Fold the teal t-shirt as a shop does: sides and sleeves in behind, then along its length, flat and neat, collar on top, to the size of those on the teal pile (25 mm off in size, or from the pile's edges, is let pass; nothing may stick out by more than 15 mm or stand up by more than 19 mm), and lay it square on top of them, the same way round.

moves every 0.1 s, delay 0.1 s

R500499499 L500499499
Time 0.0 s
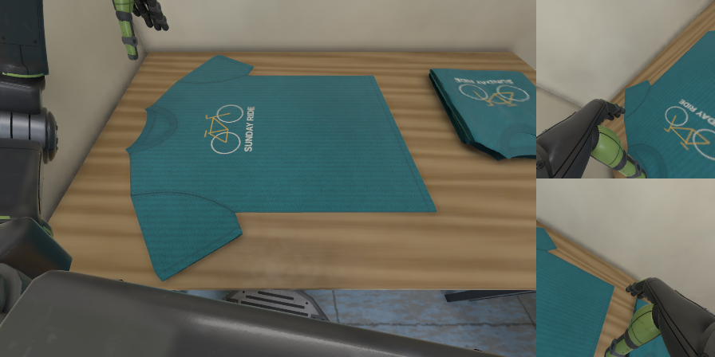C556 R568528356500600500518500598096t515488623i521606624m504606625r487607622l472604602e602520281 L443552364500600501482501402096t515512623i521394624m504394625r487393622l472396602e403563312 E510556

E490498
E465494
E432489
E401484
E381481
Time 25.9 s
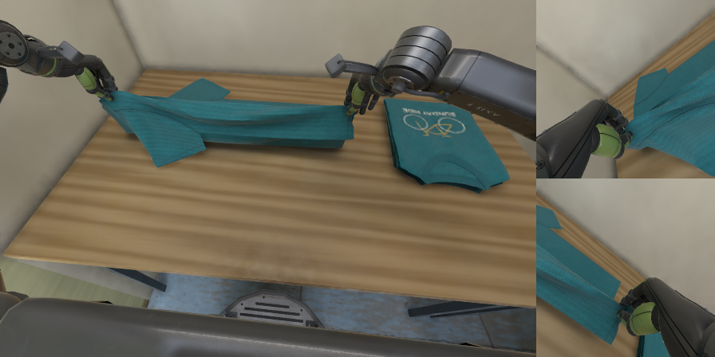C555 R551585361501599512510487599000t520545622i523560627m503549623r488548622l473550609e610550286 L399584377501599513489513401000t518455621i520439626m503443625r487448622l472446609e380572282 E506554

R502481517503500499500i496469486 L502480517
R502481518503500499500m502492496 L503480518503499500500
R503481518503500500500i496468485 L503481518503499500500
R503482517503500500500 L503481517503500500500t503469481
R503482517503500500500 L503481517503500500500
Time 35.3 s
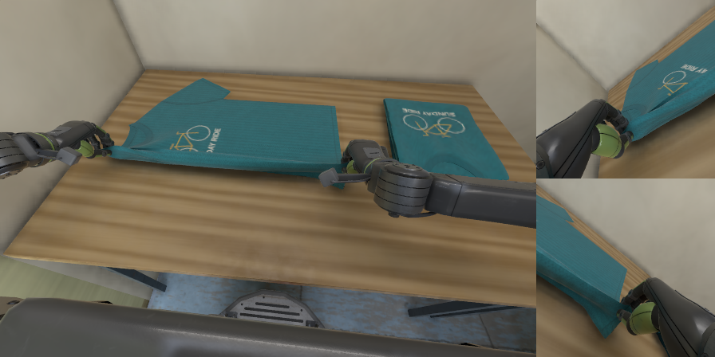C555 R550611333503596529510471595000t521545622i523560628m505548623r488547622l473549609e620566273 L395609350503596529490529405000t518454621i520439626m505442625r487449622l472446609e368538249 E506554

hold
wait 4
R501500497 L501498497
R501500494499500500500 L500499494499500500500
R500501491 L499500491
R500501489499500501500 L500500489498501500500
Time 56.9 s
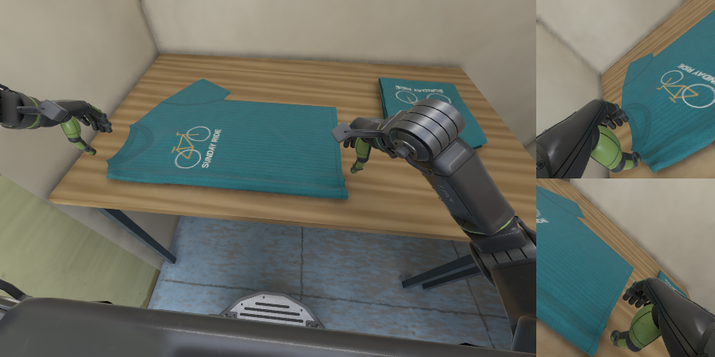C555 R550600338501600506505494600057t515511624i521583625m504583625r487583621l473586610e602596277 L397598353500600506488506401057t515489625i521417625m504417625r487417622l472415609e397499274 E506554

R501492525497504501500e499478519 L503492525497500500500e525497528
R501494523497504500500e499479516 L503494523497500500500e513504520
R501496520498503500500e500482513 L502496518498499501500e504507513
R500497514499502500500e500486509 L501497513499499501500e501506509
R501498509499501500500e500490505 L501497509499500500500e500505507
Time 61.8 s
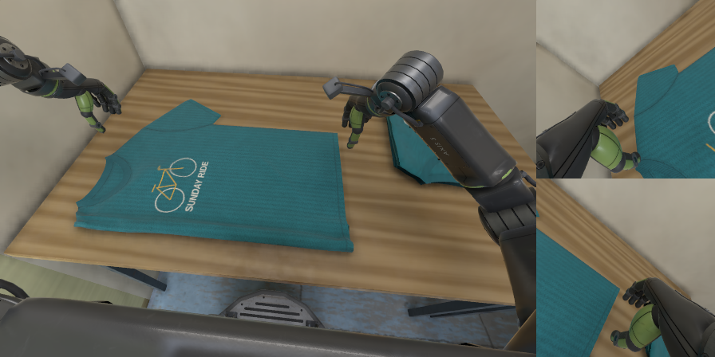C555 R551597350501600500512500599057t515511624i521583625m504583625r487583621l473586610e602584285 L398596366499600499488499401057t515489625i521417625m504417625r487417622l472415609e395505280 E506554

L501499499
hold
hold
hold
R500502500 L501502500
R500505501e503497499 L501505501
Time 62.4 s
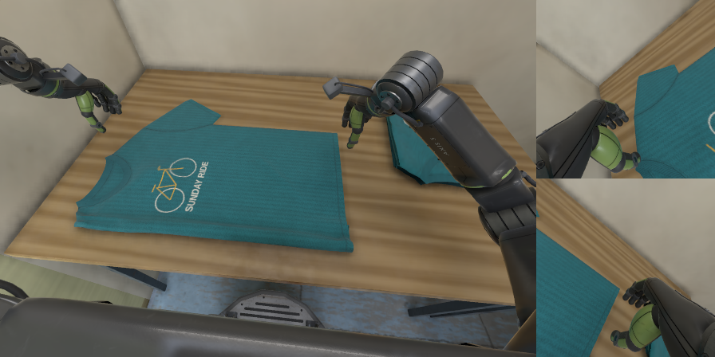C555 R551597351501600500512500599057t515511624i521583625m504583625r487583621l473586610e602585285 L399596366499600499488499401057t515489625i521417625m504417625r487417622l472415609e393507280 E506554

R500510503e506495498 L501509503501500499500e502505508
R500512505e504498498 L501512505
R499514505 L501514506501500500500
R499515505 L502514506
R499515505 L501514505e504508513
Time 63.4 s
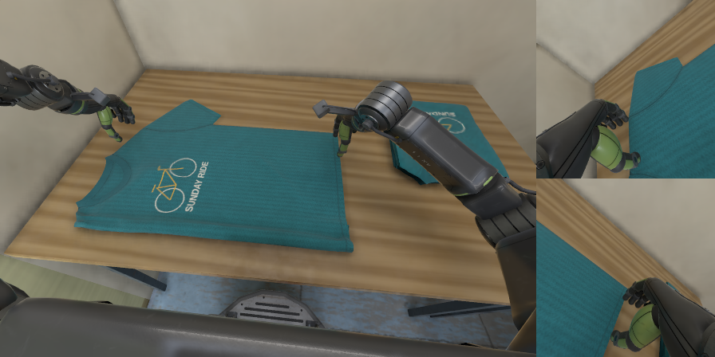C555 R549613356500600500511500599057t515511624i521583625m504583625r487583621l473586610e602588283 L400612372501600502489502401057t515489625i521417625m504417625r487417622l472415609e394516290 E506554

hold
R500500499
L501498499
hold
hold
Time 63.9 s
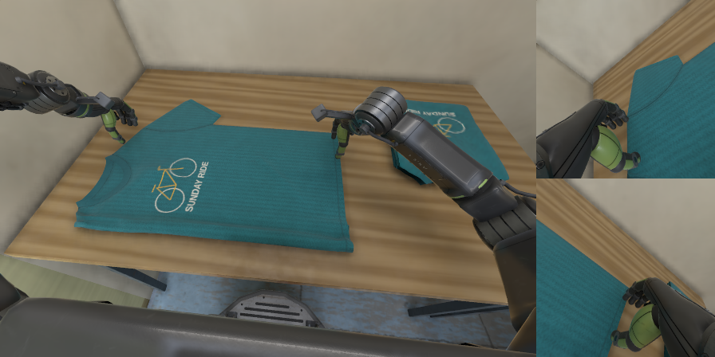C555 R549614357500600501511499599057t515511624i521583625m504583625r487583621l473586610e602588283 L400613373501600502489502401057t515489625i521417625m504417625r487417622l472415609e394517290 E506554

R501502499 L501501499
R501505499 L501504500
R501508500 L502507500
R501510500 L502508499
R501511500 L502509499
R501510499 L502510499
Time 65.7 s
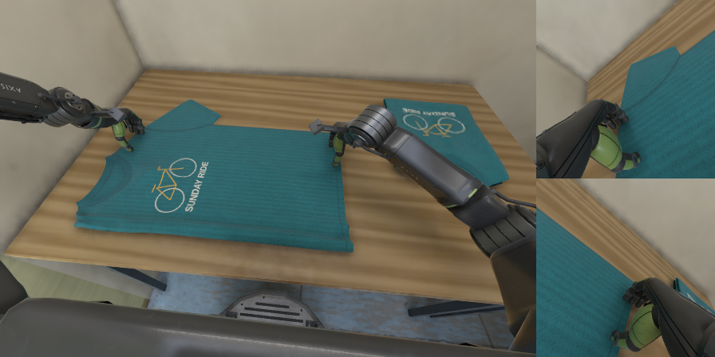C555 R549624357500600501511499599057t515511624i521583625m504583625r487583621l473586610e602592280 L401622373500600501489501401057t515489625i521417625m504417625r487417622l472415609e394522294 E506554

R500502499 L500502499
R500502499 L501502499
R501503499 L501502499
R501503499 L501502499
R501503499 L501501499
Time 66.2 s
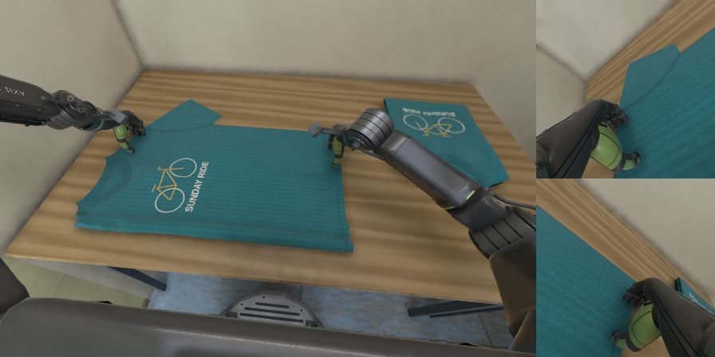C555 R549626357500600501511499599057t515511624i521583625m504583625r487583621l473586610e602592280 L401624374500600501489501401057t515489625i521417625m504417625r487417622l472415609e394524295 E506554

L501502499
L501503499
R501503499 L501503499
hold
R501504499 Lt501499500
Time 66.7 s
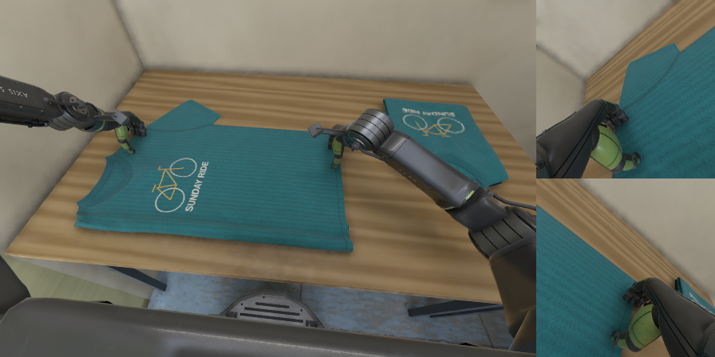C555 R549626358500600501511499599057t515511624i521583625m504583625r487583621l473586610e601592281 L401625374500600501489501401058t514490624i521417625m504417625r487417622l472415609e394525296 E506554

Rm501501501 L500503498
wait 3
R500503498t500506500i500494500m500495500r500495500l500496500 Lt501494500i500505500m500505500r500505500l500506500
R500503496 L500502496
R500504495r500495500 L500502495i500505500m500505500r500505500l500506500
R501503495t500505500i500496500m500495500r500495500l500497500 L500503495i500505500m500505500r500505500l500506500
R501503495i500496500m500495500r500495500 L500503495t500495500i500505500m500505500r500505500l500506500
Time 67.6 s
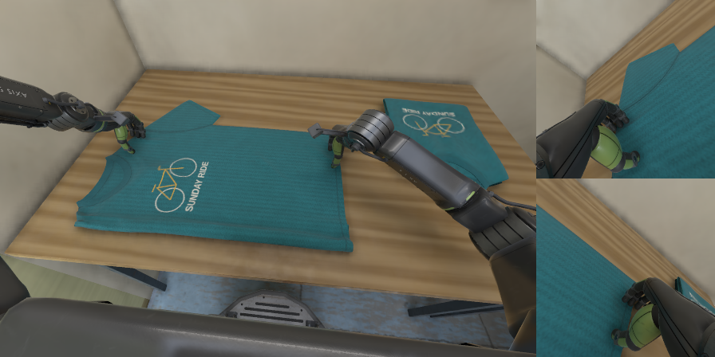C555 R549626357500600501511499599049t515514624i521578625m504578625r487578622l473582610e602592280 L401625373500600501489501401051t515487624i521422625m504422625r487422622l472421609e394524296 E506554

R500504495t500504500i500496500m500495500r500495500l500497500 L500503494i500505500m500505500r500505500l500506500
R500503495t500504500i500496500m500495500r500495500l500497500 L500502494t501495500i500505500m500505500r500505500l500506500
R501503495t500504500i500496500m500495500r500495500 L500503494t501496500i500505500m500505500r500505500l500505500
R501504495t500503500i500496500m500495500r500495500l500497500 L500503495t501496500i500505500m500505500r500505500l501505500
R500503495t500503500i500496500m500496500r500495500l500497500 L500503494t501496500i500505500m500505500r500505500l501505500
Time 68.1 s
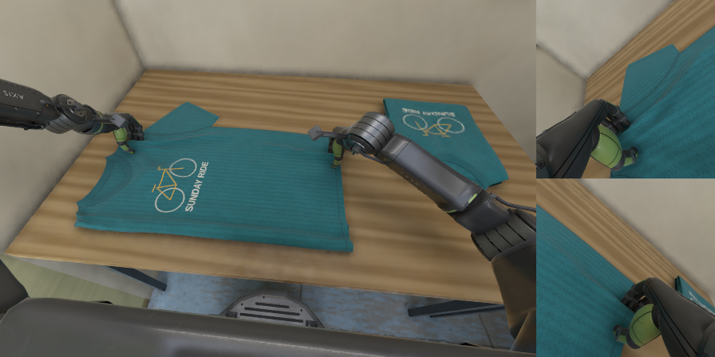C555 R549626355500600501511499599035t515521624i521571625m504570625r487570622l473577610e603592279 L400625372500600502489502401036t514481624i521429625m504430625r487430622l472431609e393523294 E506554

R500503495t500503500m499496500r500495500l500497500 L500503494t501496500i500505500m500505500r500505500l500505500
R501503495t500503500i500496500m499496500r500495500l500497500 L500503494499500500500t501496500i500505500m500505500r500505500l500504500
R501503494t500503501m500496501r500495500l500497500 L500503493t501496500i500505500m500505500r500505500l500504500
R500504494i500497501m500496501r500495500l500496500 L500503493t501496501i500505500m500505500r500505500l500504500
R500504494t500502500i500497500m500495500r500495500l500496500 L500503493t500496501i500506500m500505500r500505500l500504500
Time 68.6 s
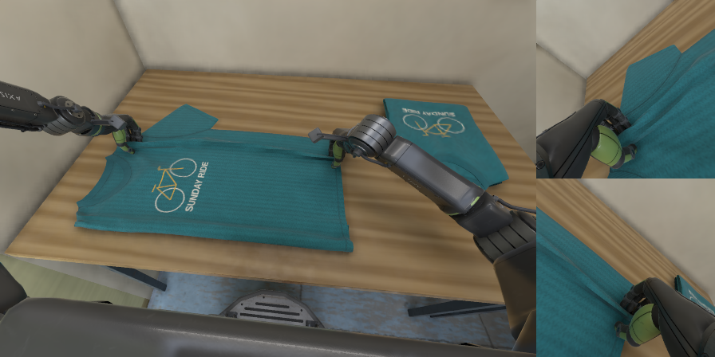C555 R549626354500600501511499599024t515526624i521566625m504565625r487562622l473572610e603593278 L400625370500600502489502401024t515475624i521435626m504437625r487438622l472438609e393523294 E506554

R500504494t500503500i500495500m500494500r500495500l500495500 L500503493t500496500i500506500m500505500r500505500l500504500
R501504494t500503501i500495500m500495500r500495500l500495500 L500503494t501495500i500506500m500505500r500505500l500504500
R501503494t500502501i500495500m500495500r500495500l500494500 L500503494t501495500i500506500m500505500r500505500l500505500
R501504494t500503501i500495500m500495500r500495500l500494500 L500503493t501495500i500506500m500505500r500506500l500505500
R500504494t500504500i500495500m500495500r500494500l500494500 L500503493t500495500i500507499m500505500r500506500l500505500
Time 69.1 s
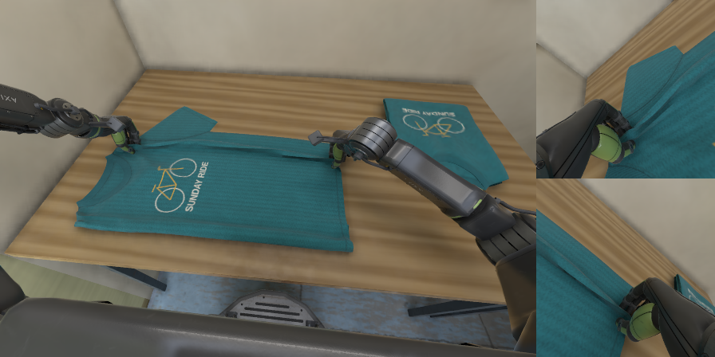C555 R549626352500600501511499599009t515534624i521559625m504557625r487554622l472563610e604593277 L400625368500600502489502401008t515467624i521444626m504445626r487447622l472446609e392522292 E506554

R500504494t500504500i500495500m500495500r500494500l500494500 L499504493t500495500i500508499m500506500r500506500l500505500
R500504494t500504500i500494500m500495500l500494500 L499504493t500494500i500507498m500506499
R501504495t500505500i500494500m500494500l500494499 L500503494m500502499
Rt500506499i500492498m500499499l500494499 Lt502480493i499511496m500506497
Rt501511497i500492497m500496498l500494500 L500504496t504464483i498519491m501511494
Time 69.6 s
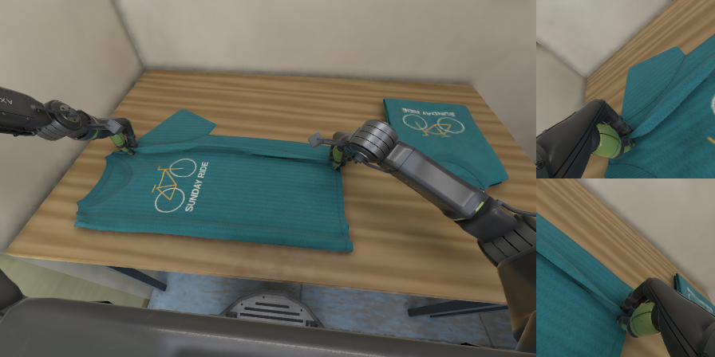C555 R548625350500600502511498599002t515536625i521554627m504551626r487547622l472554609e604593277 L400625367500600502489502401002t515466626i521450625m504448626r487453622l472451609e392521292 E506554

R501504497t503528488i498484493m501491495 Lt507453472i496526486m502515492
Rt505542477i497476488m501486493l501498500 L500503497t507454473
Rt507547472i498474486m501485492
Rt507546473m499485492
hold
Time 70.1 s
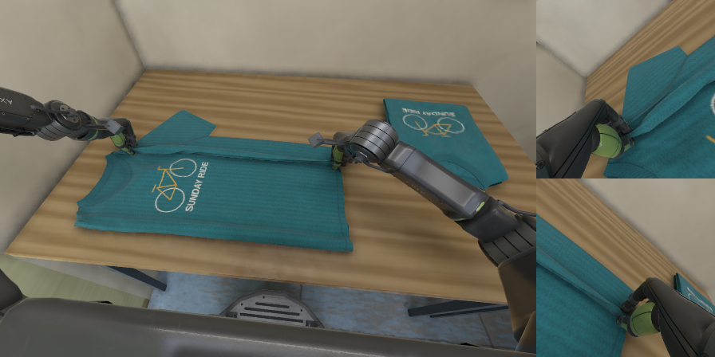C555 R549626350500600501511499599000t516537625i521552626m508552626r487547622l473549609e604593277 L400625367500600502489502401000t516463625i522449626m502451625r487453622l472451609e392521292 E506554

hold
Ri496473486
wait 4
R501501498 L500501496
R501499497498500500500 L500498495498500500500
R501495495 L500495495
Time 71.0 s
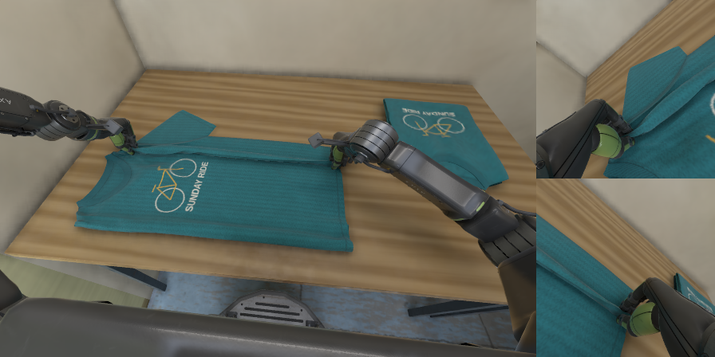C555 R549625349500600500511500599000t516537625i522552626m506552626r487547622l473549609e605593277 L400624366500600501489501401000t516463625i522449626m502451625r487453622l472451609e392521291 E506554

R501490494498500500500 L500490494498500500500
R501486494497500500500 L500486493497500500500
R501484493496500500500 L500483492497500500500
R500482491496499500500 L500482491496500500500
R500480489496499500500 L499481489495500501500
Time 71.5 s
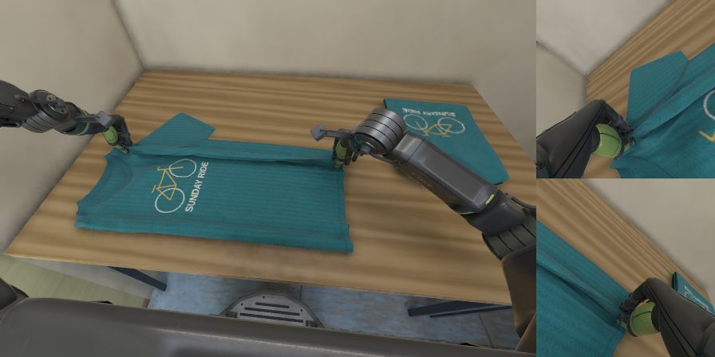C555 R548618346500600494510506599000t516537625i522552626m506552626r487547622l473549609e605589279 L399618362500600495489495401000t516463625i522449626m502452625r487453622l472451609e394514288 E506554

R501479487496500500500 L499479487495500501500
R501480485496500501500 L499478485496501501500
R500480483495500501500 L499479483495501500500
R500480482495500500500 L498480482495500500500
R500481482495500500500e505483505 L498481481495500501500
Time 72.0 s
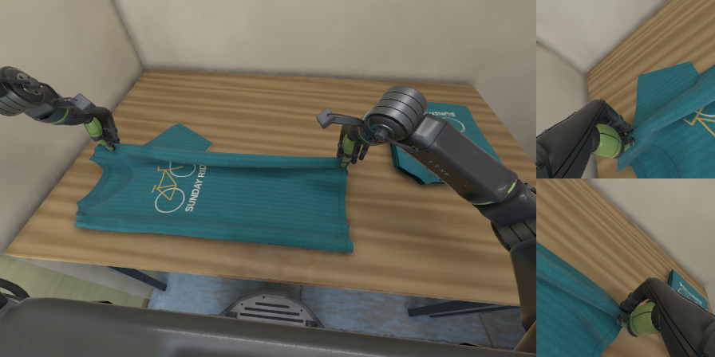C555 R548608337499599486510514599000t516537625i522552626m506552626r487547622l473549609e606584281 L398607353499599486489486402000t516463625i522449626m502452625r487453622l472451609e397504282 E506554

R500481481495500501500t506545473e508478504 L499480481495500501500
R500481480495500501500e508478503 L499480481495500500500
R499481479495500500500e508476503 L499480481495500500500
R499481480495500500500e506477503 L498481481495500501500
R500481481495500500500e506477502 L498481481495500501500
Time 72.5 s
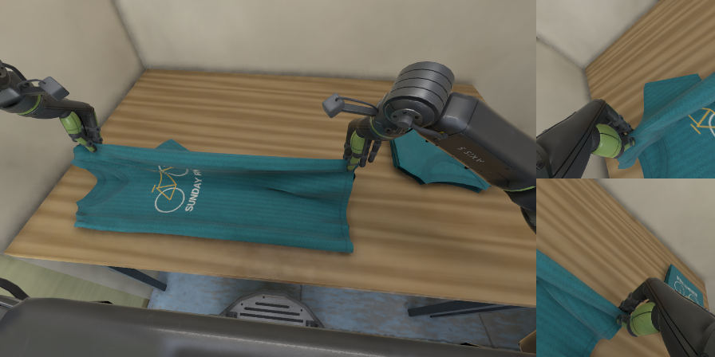C555 R547598327498597478511522597000t516537625i522552626m506552626r487547622l473549609e610572283 L396597343498597478489478403000t516463625i522449626m502452625r487453622l472451609e400496274 E506554

R500482481495500501500e505478501 L499481481495500500500
R499481481495500501500e505478501 L499481481495500500500e503490483
R499481481495500500500e504477501 L498481481495500501500e500492482
R499481481495500500500e504476500 L498481481495501501500e498494481
R499482481495500500500e504477498 L499481481495501500500e498495480
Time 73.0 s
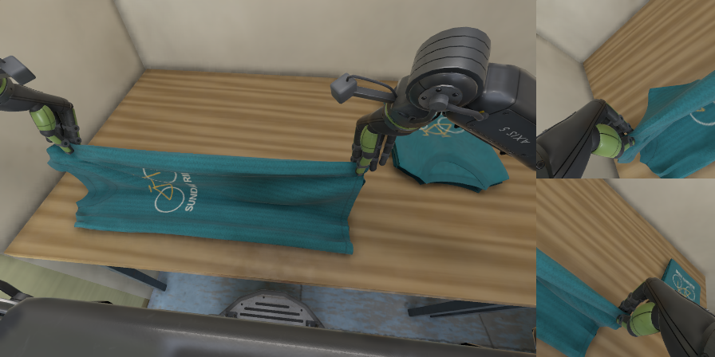C555 R546588316497595469511531594000t516537625i522552626m506552626r487547622l473549609e613559283 L395587333496595469490469406000t516463625i522449626m502452625r487453622l472451609e401491264 E506554

R500482481495500501500e504477497 L499481481495500500500e498496481
R500481481495500501500e503477496 L499481481495500501500e498496481
R499482481495499500500e502477496 L499482481496500501500e498497482
R499483482496499500500e502478496 L499483483496500500500e498498483
R500484483496500500500e503479494 L499484484496500500500e498499485
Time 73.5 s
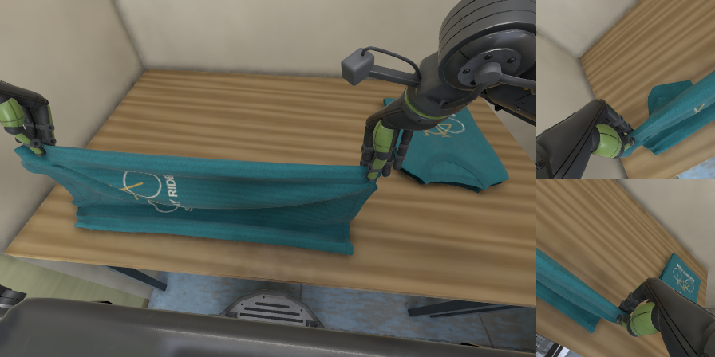C555 R545578306497592461510539592000t516537625i522552626m506552626r487547622l473549609e614547281 L394577323496592462490461408000t516463625i522449626m502453625r487453622l472451609e400489253 E506554

R500486485496500501500m500484492e502480494 L499486485496500500500e498499486
R499488487497500501500e502481494 L499487486496500500500e499499488
R500489489497500500500t506546473e501484495 L499489489497500501500e499500490
R501490490i496472486m503484492e501487495 L499490490498501501500e499500491
R500492491498500500500e501490496 L500491491498501500500e499500492
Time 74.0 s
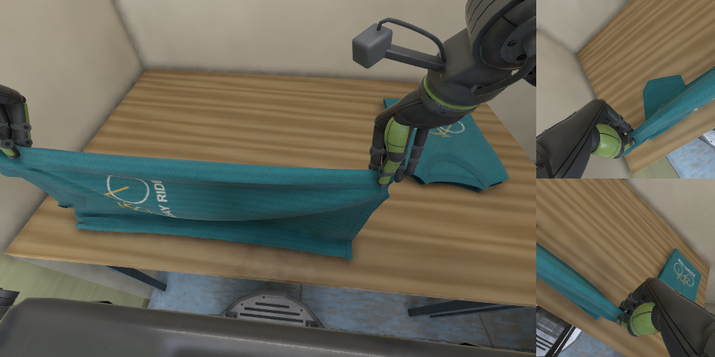C555 R544572300496590456510544589000t515537625i522552626m502551626r487547622l473549609e615537278 L393571316495590457490456411000t516463625i522449626m502453625r487453622l472451609e399488247 E506554

R500493492e501491496 L500493493498500500500e500500495
R500495494498500500500i496473486e501491496 L500494495e500500496
R500496496e501493496 L500495496499500500500e500500497
Re501496498 Le500500499
R501499499
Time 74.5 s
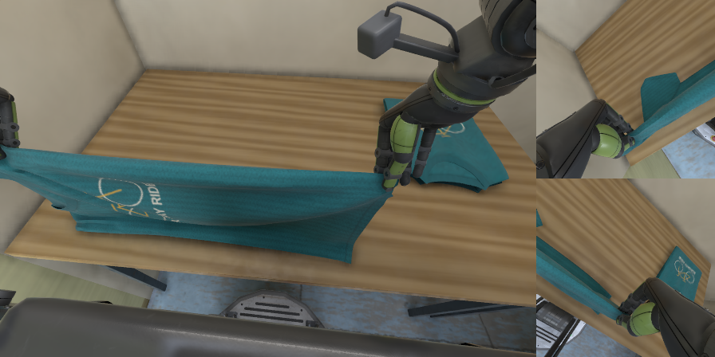C555 R544570297496589454510546588000t516536625i522551626m504551627r487547622l473549609e615533277 L392569313495589455490454412000t516463625i522449626m502453625r487453622l472451609e399488245 E506554

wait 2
L501499499
hold
Rm501483491
hold
Rt506548473
Rt506548472
hold
Ri496472485
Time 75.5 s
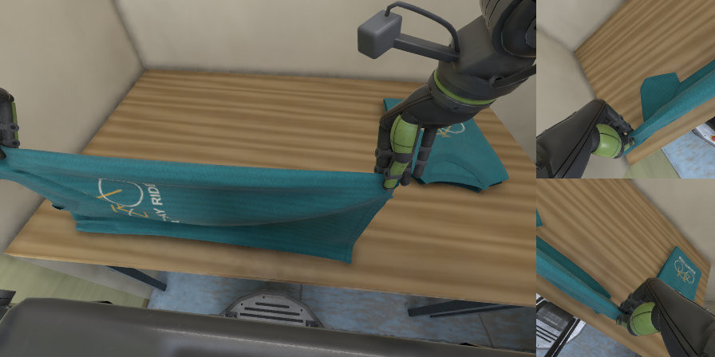C555 R544570297496589454510546588000t515537625i521551626m504551627r487547622l473549609e615533276 L393569313495589455490454412000t516463625i522449626m502453625r487453622l472451609e399488244 E506554

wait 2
R501500501 L501500502e497502501
R502501504 L501501504e494505503
R502503507 L501502506e493506506
R502504509500500501500 L502504509499500501500e493505509
R502506511 L502506511
R502508513 L502507513
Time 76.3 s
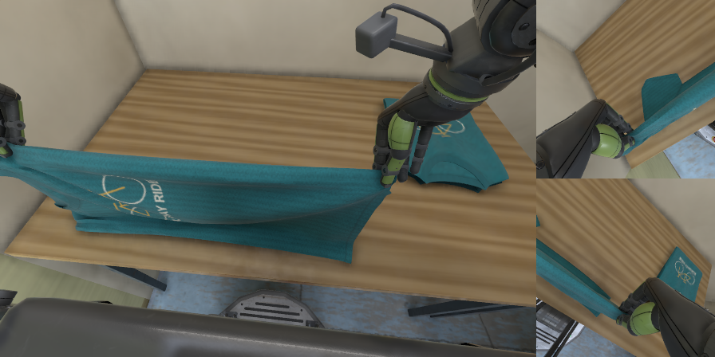C555 R544571300496589454509546588000t515537625i521551626m504551627r487547622l473549609e616534277 L393570316495589454490454412000t516463625i522449626m502453625r487453622l472451609e396491247 E506554

R502509514499500501500 L503508514499500500500
R502509514 L503509514
R503510514 L502510514
R502511513 L501511513
R502512512500501500500 L501511512
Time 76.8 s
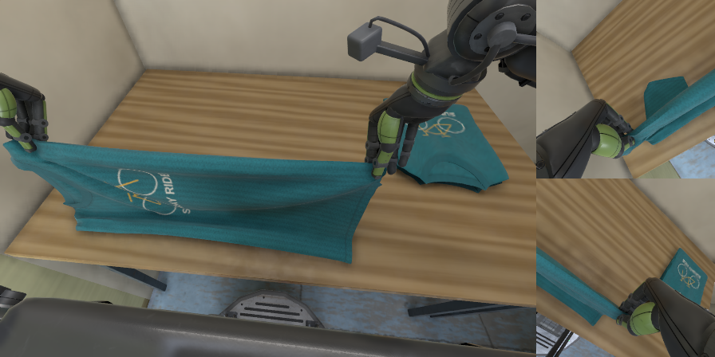C555 R545577308495588453509547588000t515537625i521551626m504551627r487547622l473549609e615539279 L394576325495588453490452413000t516463625i522449626m502453625r487453622l472451609e396493258 E506554

R502512512 L501512512499500501500
R502513512499500500500 L502512512
R502513511 L502513511
R502513511 L502513511
R502513511500500500500 L501513511500500500500
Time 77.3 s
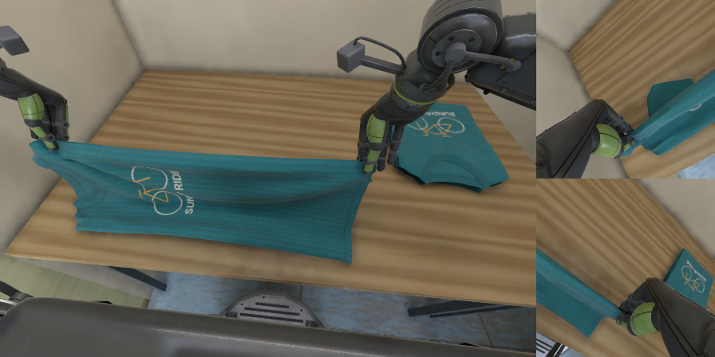C555 R546585315494587452509549587000t515537625i521551626m504551627r487547622l473549609e614543281 L395584332494587452491451413000t516463625i522449626m502453625r487453622l472451609e396496268 E506554

R502513511 L501512511
R502513511 L501512511
R502513511500500500500 L502513510499500500500
R501514510 L501513510
R501514511 L501513510
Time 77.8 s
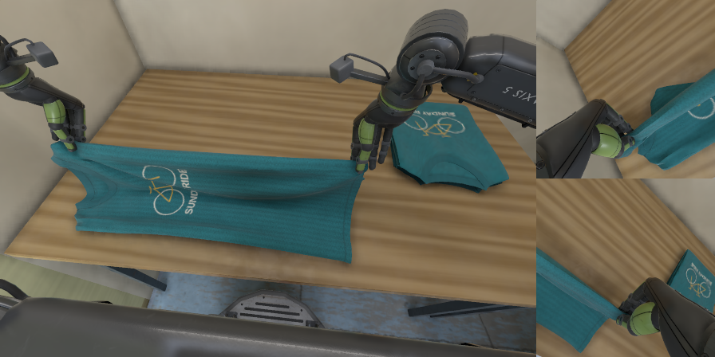C555 R547591321495587451509549587000t515537625i521551626m504551627r487547622l473549609e612546283 L395591337494587451490451414000t516463625i522449626m502453625r487453622l472451609e396500275 E506554

R502514511 L501513511
R503513511499500500500 L502513511
R502513511 L502513510
R502513511 L501513511
R502513511 L501513512500500501500
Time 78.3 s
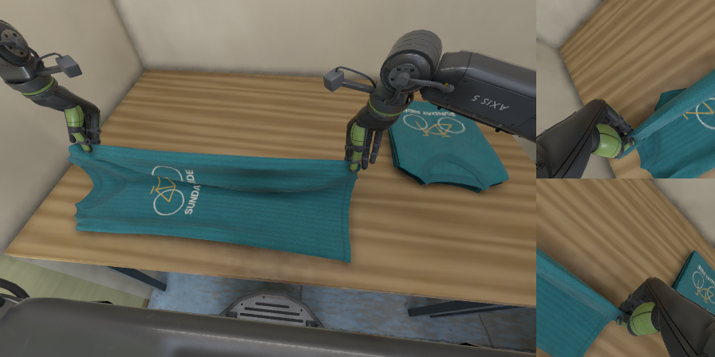C555 R548600328495586450509550586000t515537625i521552626m504551627r487547622l473549609e610551286 L396600344494587450490450414000t516463625i522449626m502453625r487453622l472451609e397506284 E506554

R501512510 L501511511
R501510509 L501509509
R502507507 L501507506
R502504504 L501504503
R501502501 L501501501
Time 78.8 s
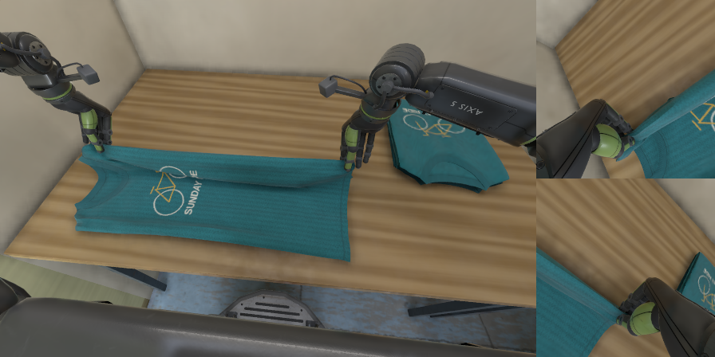C555 R548606334495586450509550586000t515537625i521552626m504551627r487547622l473549609e608553288 L397606350494586450490450414000t516463625i522449626m502453625r487453622l472451609e398511290 E506554

hold
hold
hold
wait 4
R501501503 L501501503
R502505507 L501504507
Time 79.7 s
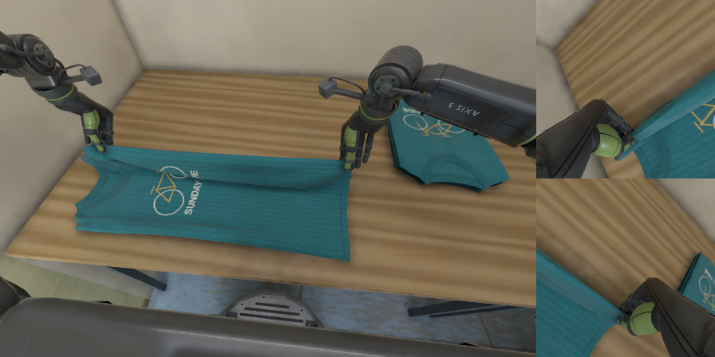C555 R548607334495587450509550586000t515537625i521552626m504551627r487547622l473549609e608553288 L397606350494587450491450414000t516463625i522449626m502453625r487453622l472451609e399511291 E506554

R502508511e496500504 L502507511
R502510514 L501509514500499500500
R502510515 L501510514
R502511514 L501510513
R502510513501500501500 L502509513
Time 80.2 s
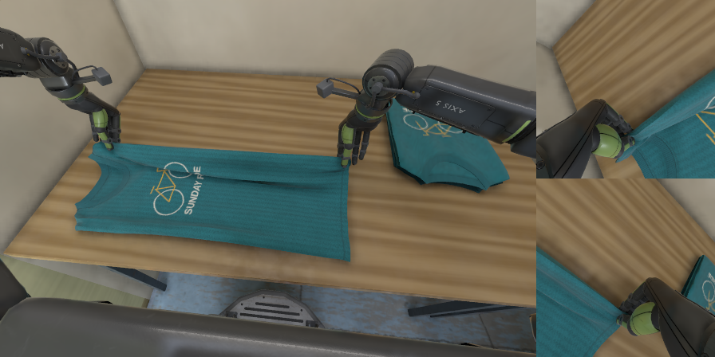C555 R549612341495586450509550586000t515537625i521552626m504551627r487547622l473549609e604555291 L398611357495586450491450414000t516463625i522449626m502453625r487453622l472451609e401518297 E506554

R502510512502500501500 L502509512501500500500
R501510511502500500500 L502509512502500500500
R501510511 L502509511502500500500
R501508510502500500500 L502508510502500500500
R501507508502500500500 L502507508
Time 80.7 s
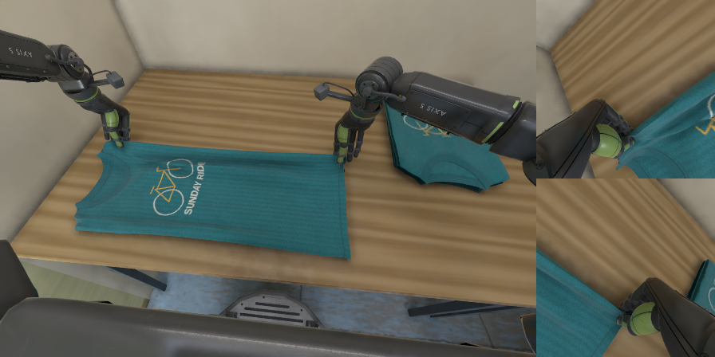C555 R549617348494587452509549587000t515537625i521552626m504551627r487547622l473549609e602557293 L398617364495587451491451413000t516463625i522449626m502453625r487453622l472451609e403524302 E506554

R501505505 L502504505501500500500
R501503503501500500500 L501502503501500500500
L501500501
R501499500
hold
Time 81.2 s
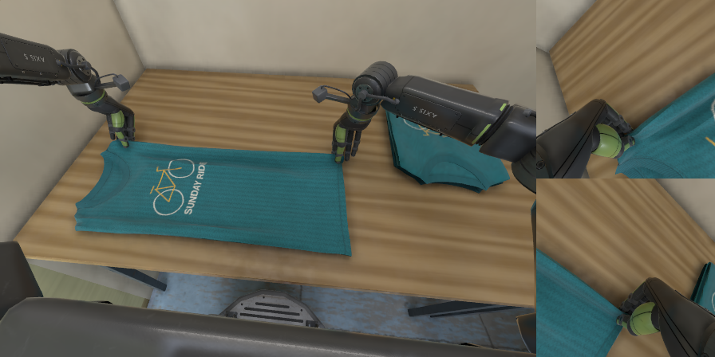C555 R550620351495588453509547588000t515537625i521552626m504551627r487547622l473549609e600559294 L399620367495588453491453412000t516463625i522449626m502453625r487453622l472451609e404527304 E506554

hold
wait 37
R501500500501500500500 L501500500501500500500
R501501501503500500500 L501501501503500500500
R501502501503500500500m502483490 L502501501504500500500
R500502501503501500500 L502501502504500500500
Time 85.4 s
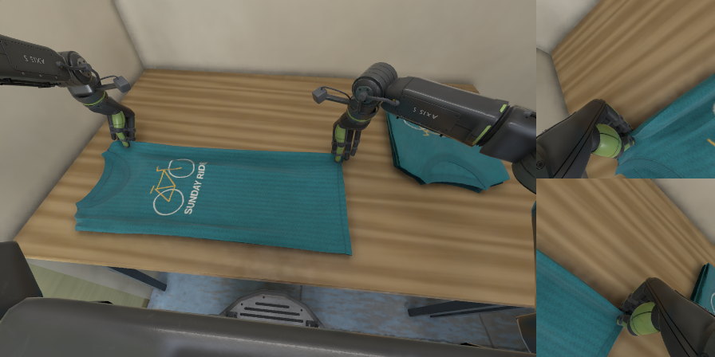C555 R550621352495590456509544589000t515537625i521552626m503551627r487547622l473549609e601559293 L399620368495590456491456411000t516463625i522449626m502453625r487453622l472451609e403526303 E506554

R500502502504501499500 L501501502503500500500
R501502502503500499500 L501501501503500500500
hold
hold
L501498500
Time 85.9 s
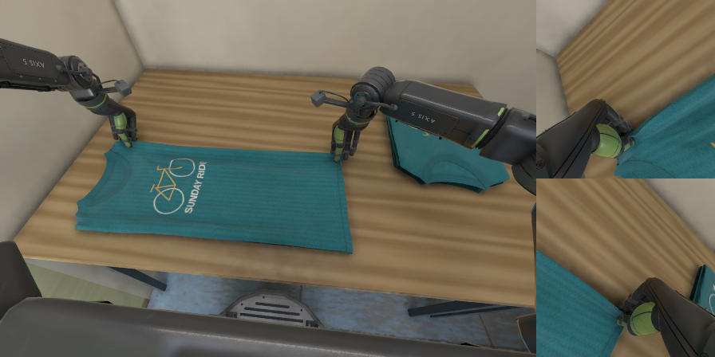C555 R550622353496591459510541591000t515537625i521552626m503551627r487547622l473549609e601559293 L400622369496591460490459409000t516463625i522449626m502453625r487453622l472451609e402526303 E506554

hold
hold
R500499499501500500500t506546474i497473486m502484491r500501500l500501500 Lt505458476i496526487m503510494r500499500l500499500
R500498499502500500500t503530486i498486493m501495495r499508501l498506501 L501498499501501500500t502473487i498513493m502501497r499491501l499493501
R501498499503500500500t501502497i500508500m500511498r499518501l498518501 L501497499503501500500t500500498i499491500m502484501r499483501l499481501
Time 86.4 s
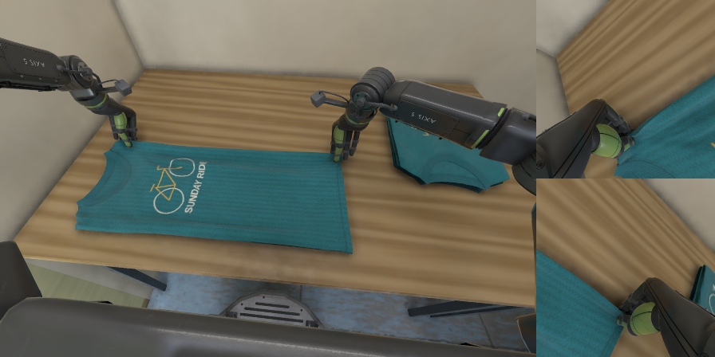C555 R549622353496592460510540591000t515537625i521552626m504551627r487548622l473550609e601559293 L400621369496591460490460409000t516463625i522449626m502453624r487453622l472451609e403527303 E506554

R501498500503500500500t500486499i500513499m500518499r499522500l499519500 L501496500503500500500t499515500i500481499m501479501r499479500l500479500
R501498500503500500500t501481500i502519499m501515499r501513499l501516499 L501497500503500499500t499520501i498482499m501484500r501484500l501486499
R500498500503500500500i501515499m501511499r501509499 L501498500503500499500t499516501i499486499m500489500r501491499l501492499
R500497500504500500500t500494500i500507500m500505500l501505500 L501497499504500500500t500505500i499495500m500495500r501496499l501496500
R501497500504499500500i500501500m500502500 L501496499504500500500l501497500
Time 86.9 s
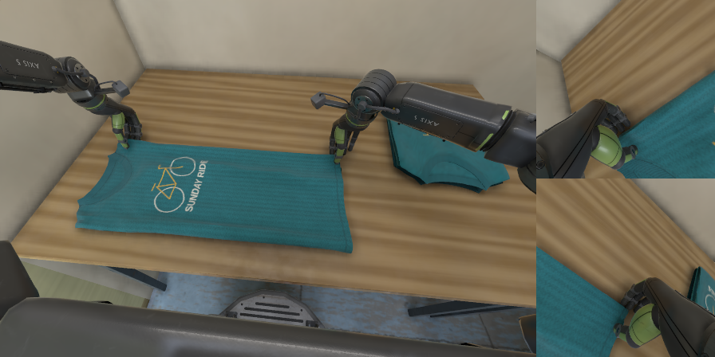C555 R549621354496594466510534594036t515521624i521573625m504572625r487572622l472573609e603559292 L400621370496594466489466407036t515479624i521427625m504428625r487428622l472427609e401525301 E506554

R501498499503499500500t500501500i500499500 L501497499503500500500i500501500
R501498500503500500500i500499500 L501498500503500500500i500501500
R500498500503500500500 L501498500e495502497
L501497500502500500500e496502498
hold
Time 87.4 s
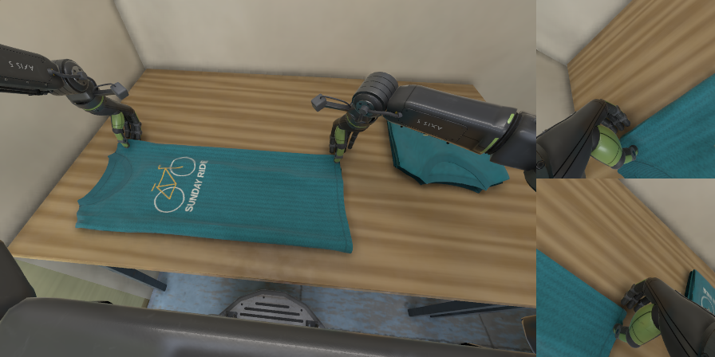C555 R549621354497596471510529595035t515522624i521572625m504572625r487572622l472574610e604559291 L400620371497596471489470405036t515478624i521428625m504428625r487428621l473426609e399524299 E506554

hold
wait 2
R501497499 L500497499
R501492499e499493501 L500492499e500495501
R501485499e499485501 L501484499e500487501
R501478499e499480501 L501477499e501481501
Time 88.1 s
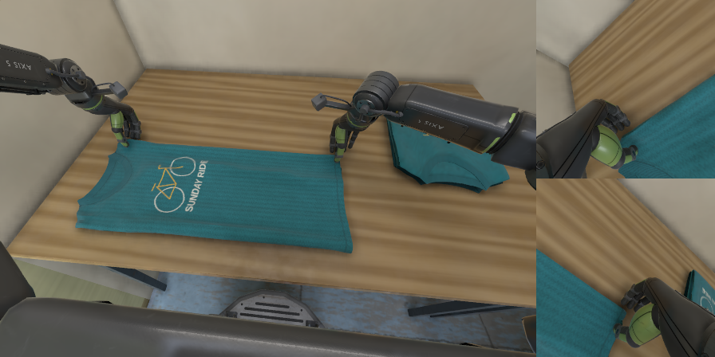C555 R549620354497596471510529595035t515522624i521572625m504572625r487572622l472574610e604559291 L400620371497596471489471405036t515478624i521428625m504428625r487428621l473426609e399524299 E506554

R501476499e499479501 L501475498e501479500
R500476499e499479501 L501476498e501480500
R500479499e499482501 L501479499e501482501
R500481498e499482500 L501480499e500483502
R501481499e499481500 L501480499e500482502
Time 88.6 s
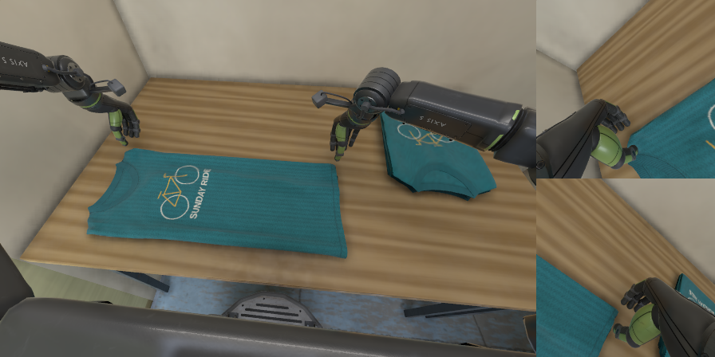C555 R549619354496596471510529595035t515522624i521572625m504572625r487572622l472574610e604557291 L400618371497596471489471405036t515478624i521428625m504428625r487428621l473426609e399522299 E506554

R501478499e499479500 L501478499e501480502
R501477499e499479501 L501477499e501480502
R501477499e499479501 L501477498e501480501
R501480499e499481501 L500479498e501482501
R501482498e499482501 L500481499e501484502
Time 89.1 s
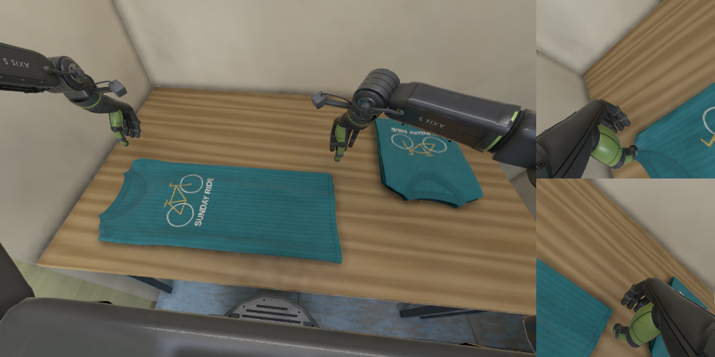C555 R549619354496596471510529595035t515522624i521572625m504572625r487572622l472574610e604558291 L400618371497596471489471405036t515478624i521428625m504428625r487428621l473426609e399523298 E506554

R501484498e499483501 L501483499e500485503
R501489499e499487501 L501488499e500489503
Le501496503
L501499498
hold
